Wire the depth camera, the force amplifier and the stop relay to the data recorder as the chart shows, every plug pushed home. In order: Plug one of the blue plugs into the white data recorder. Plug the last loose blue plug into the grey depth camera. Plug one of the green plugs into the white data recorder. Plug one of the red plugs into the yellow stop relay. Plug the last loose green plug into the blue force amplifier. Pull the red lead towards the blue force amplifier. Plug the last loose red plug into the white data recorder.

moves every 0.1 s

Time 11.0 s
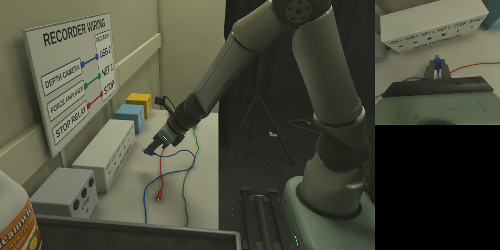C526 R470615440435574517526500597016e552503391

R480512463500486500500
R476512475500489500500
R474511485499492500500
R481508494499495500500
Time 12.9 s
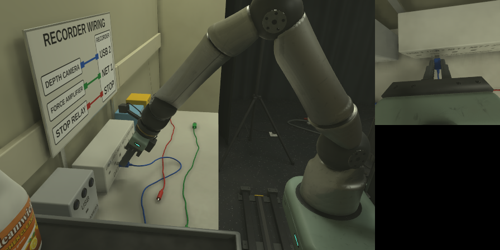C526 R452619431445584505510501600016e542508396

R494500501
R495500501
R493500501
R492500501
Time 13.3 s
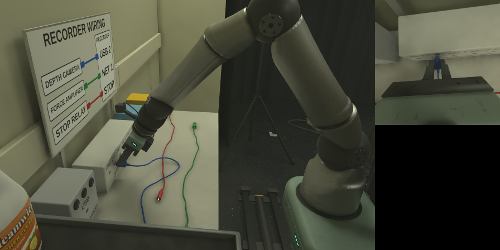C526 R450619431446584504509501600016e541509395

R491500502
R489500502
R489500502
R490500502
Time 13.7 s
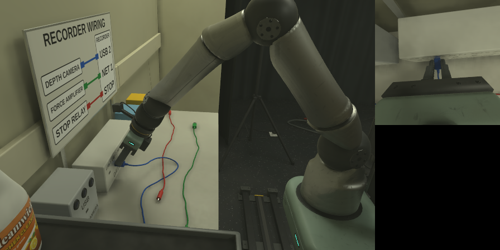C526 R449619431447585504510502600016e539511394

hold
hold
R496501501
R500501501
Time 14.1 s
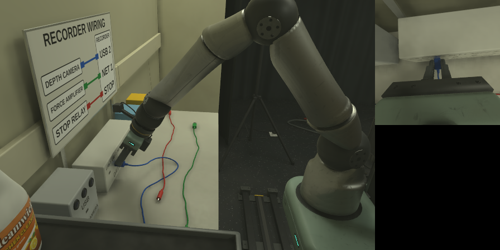C526 R449619431447584504510501600016e540510394

R502501501
hold
hold
R501500500500500499515
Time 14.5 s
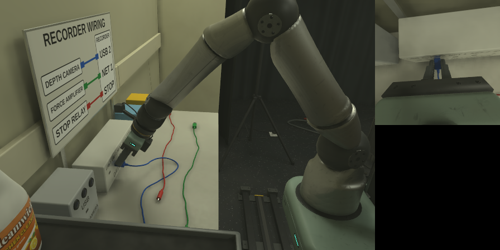C526 R449619431445583504510501600018e540510396

hold
R501500500
hold
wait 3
R504493500
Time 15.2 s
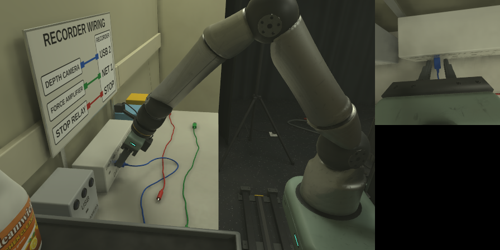C526 R450619432446584504510501600031e540510395

R509486498
R516482493500496500500
R519483489500491501500
R519489486499487501500
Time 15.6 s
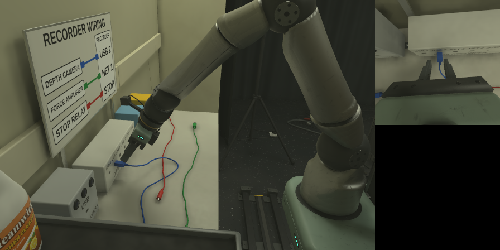C526 R456612429445583501503501600031e549504396

R516495483498484501500
R515497481499483501500
R516497481499483502500
R515499481499483502500
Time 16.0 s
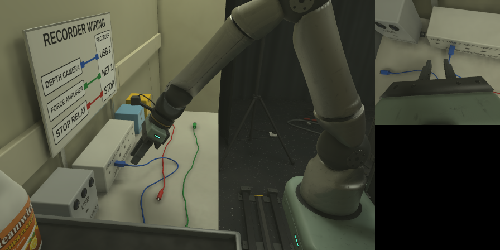C526 R462610422445582487481502598031e556500401

R513499482498483501500
R511499480498483501500
R510498480499483501500
R508498479499483501500
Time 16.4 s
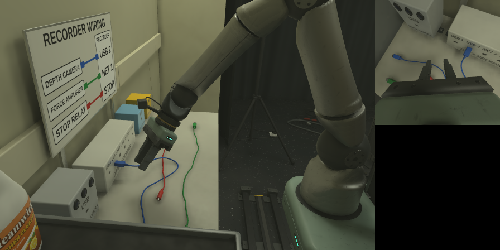C526 R469609412449580470453503588031e558499403

R506499478499483501500e497501498
R504500478499483501500e494503497
R502500477498483501500
R501500477498484502500
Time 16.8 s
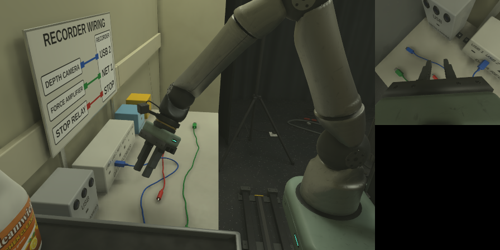C526 R471609402457579456431504573031e556500402

R501500477499484502500
R502501476499483501500
R503502476499483501500
R505503478499483501500
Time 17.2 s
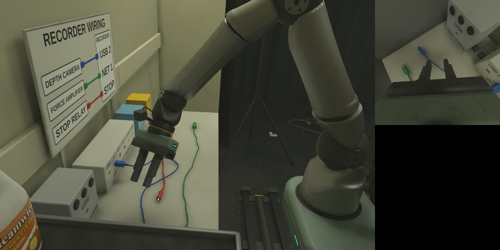C526 R472609393467577446417503555031e552502402

R506503478499483502500
R507504479499484502500
R508505479498484501500
R508508480498484501500
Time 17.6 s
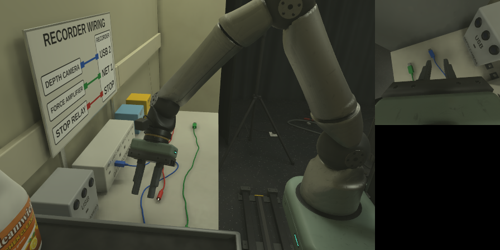C526 R475611383480576438405501532031e548504401

R507511480499486501500
R506516481499487501500
R504519482499489501500e484511493
R502515488500493501500
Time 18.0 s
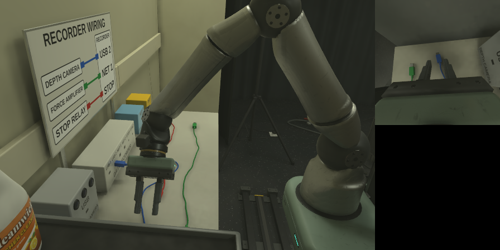C526 R478618374494574433400500509031e542508399

R501509494
R500504499
R500502499
hold
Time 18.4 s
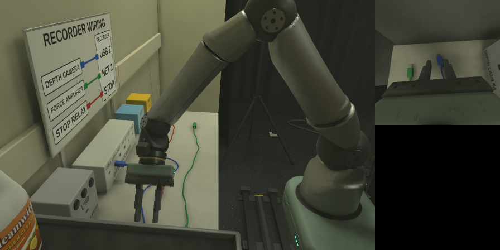C526 R478620372495574433400500507031e540510398

hold
hold
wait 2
R498505496
R495509491500499500500
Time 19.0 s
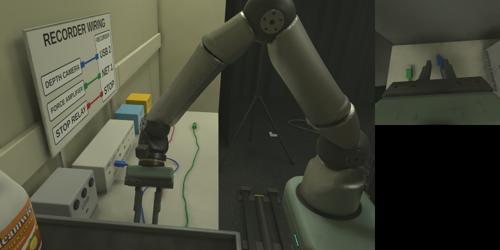C526 R478622371496575433400500506031e540510398

R494513490
R496515492
R498515495
R499513497
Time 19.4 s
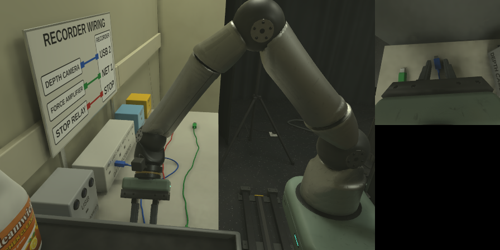C526 R476628367496574433400500506031e535514397

R500509499
R500504500
hold
hold
R500500500500500500469
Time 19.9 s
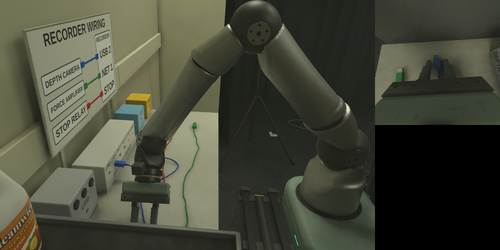C526 R476630367496574433400500506031e534515397

hold
hold
hold
hold
hold
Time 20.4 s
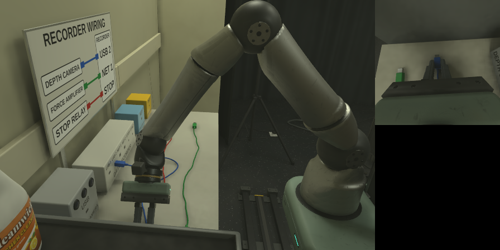C526 R476630367496574433400500506016e534515397

R500492500500501500500
R500484500500502500500
R497484501500507500500
R494488502500512500500
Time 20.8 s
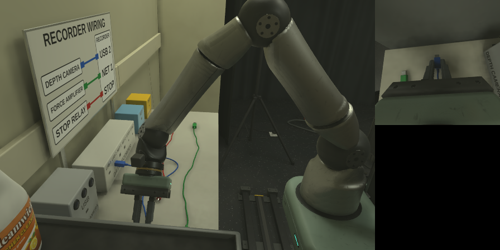C526 R475624368491574434401500514016e537512397

R492492503500515500500
R492497503500517500500
R492499503500517500500e508494496
R492498503500517500500e508494495
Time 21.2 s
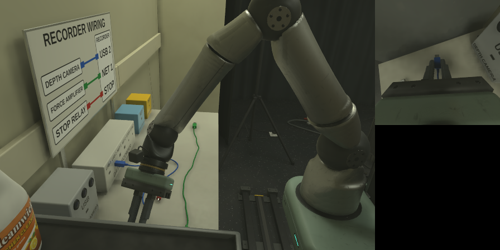C526 R472623369476574437406500535016e542509396

R492498503500517500500e509494497
R492498504500517500500
R492498504500517500500
R492498504500517500500
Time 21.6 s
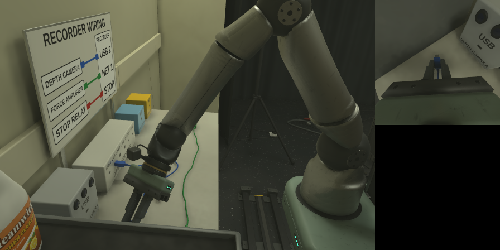C526 R468622370459574447421500561016e545506395

R493499504500517500500
R493499504500517500500
R493498504500516500500
R493498505501516500500
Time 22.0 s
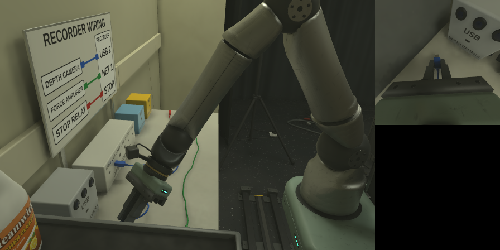C526 R465621372448574457437501578016e548504394

R493498505501517500500
R493498504500517501500
R493498505500516501500
R494499505500516500500
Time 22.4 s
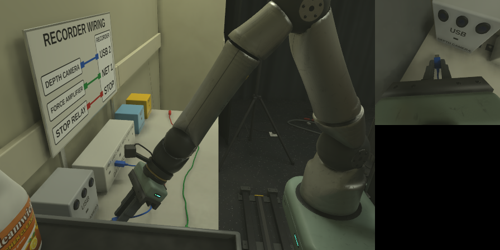C526 R461620375438574474462500592016e551504389

R494499505500516500500
R494499504500515500500
R493499504500515500500e504505472
R493500505501514500500e504507468
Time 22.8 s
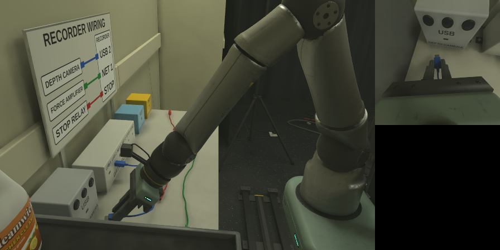C526 R459620376434574489484500599016e553505379

R493500504501513500500e503508470
R492500504500513500500e502509472
R491501503500512500500e500511473
R491502503500511500500e499511476
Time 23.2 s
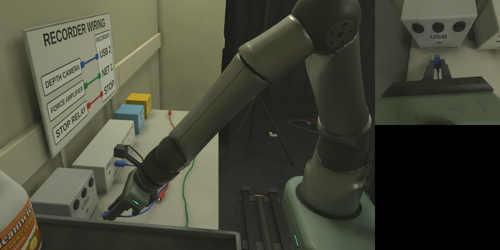C526 R455620378433575501501500600016e553509367

R493502503500508501500e498509484
R496502502501504501500e499505491
Re500503494
R499500500500501500500
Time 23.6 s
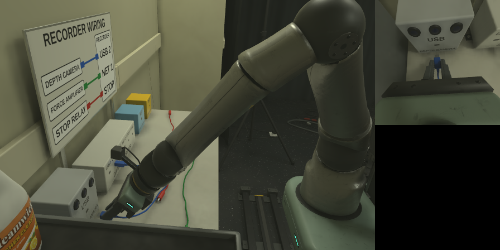C526 R453621379433574506509500600016e553511362

hold
Re500501497
hold
hold
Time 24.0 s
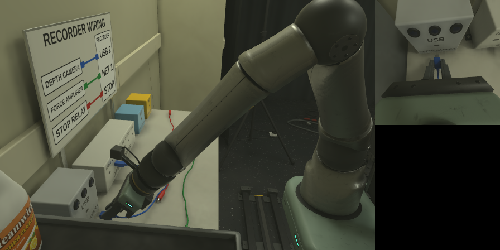C526 R453621379433574507510500600016e553512361

hold
hold
R498498500e501502498
R495496501
R492496502501500501500
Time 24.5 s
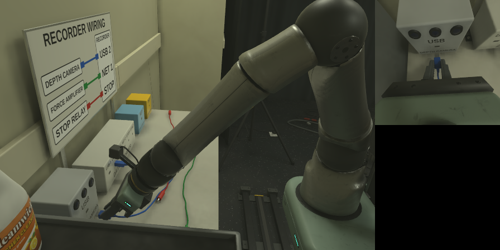C526 R453621379433574506509500600016e553512361

R491497503
R491498501
R492498502500500501500
R493500501
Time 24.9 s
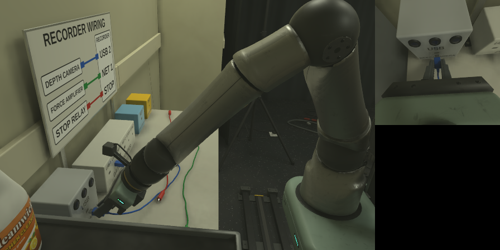C526 R448619380432573507510499600016e551513362

R494500500
R494500501
R493500501
R492500501
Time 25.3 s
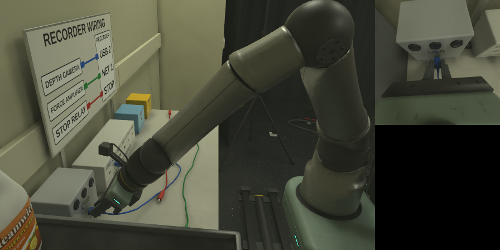C526 R446619380432573507510499600016e549513363

R491500501
R489500501
R490500501
hold
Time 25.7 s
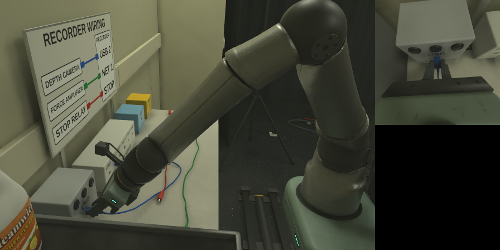C526 R445619380433574507510499600016e548513366

hold
hold
R495500501
R500500500
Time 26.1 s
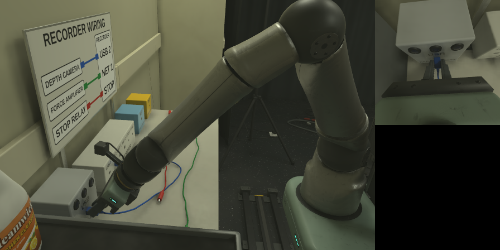C526 R445619380433574507509499600016e548513366

R501500500
hold
hold
R501500500500500500515
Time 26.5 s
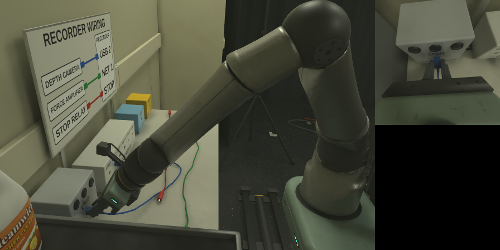C526 R445619380432573507509499600016e549514363

hold
hold
hold
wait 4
R500500499
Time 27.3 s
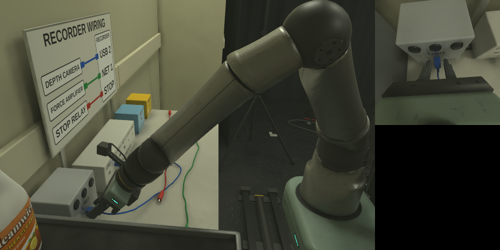C526 R445619380432573507509499600031e549514363

hold
hold
hold
R506494499
R512488498
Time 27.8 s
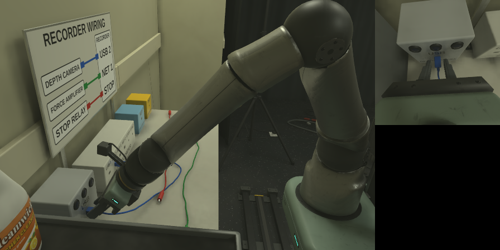C526 R446618379432573507509499600031e550513363

R519484498500496500500
R523485499500490499500
R522489499500486499500
R518494500500484500500
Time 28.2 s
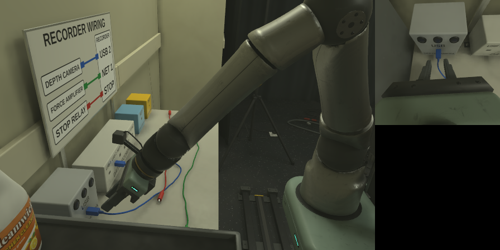C526 R455612379432573498496499600031e558505370

R518497499500483500500
R518497500500483500500
R518497499500483499500
R518498499500483499500
